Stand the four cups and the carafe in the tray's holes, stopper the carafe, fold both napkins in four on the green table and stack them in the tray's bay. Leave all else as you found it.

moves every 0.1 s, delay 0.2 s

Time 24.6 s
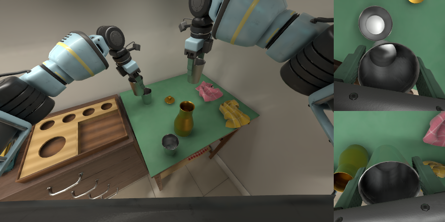C549 R526562364506600506563492577066e570525302 L461584370525596511565492424068e408548300

B485517539
R502501501 B491511525
B497505511
B505504507
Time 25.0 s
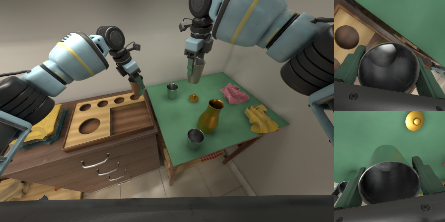C549 R526562365506600506563492577066e570525303 L461584370525596511565492424068e409548300

B513510515
B520519528
B526526538
B531531545
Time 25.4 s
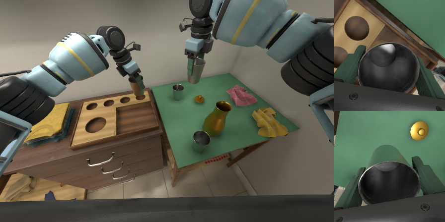C549 R525562365504600506563493577066e568525303 L461584370524596511565493424068e407548300

B533533548
B533532547
B530529543
B525525536
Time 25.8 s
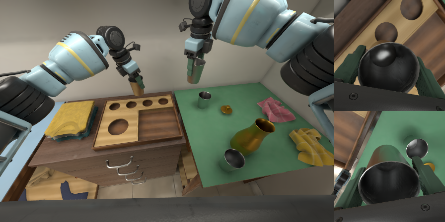C549 R526562364505600506563492577066e569525302 L461584370525596511565492424068e408548299

B518518526
B510509515
hold
hold
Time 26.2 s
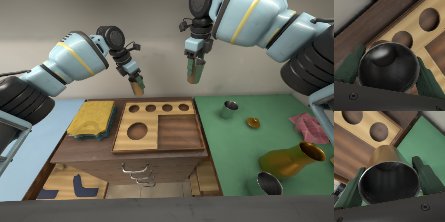C549 R526562364506600505563492577066e570525302 L461585370525596511565492424068e409548299

hold
hold
hold
hold
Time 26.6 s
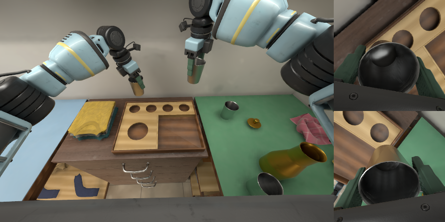C549 R526562365505600506563492577066e569525303 L461584370525596511565492424068e408548300

hold
R499516499 L512509493
R496535500 L523520487500499500500
R495549501500499500500 L531528484
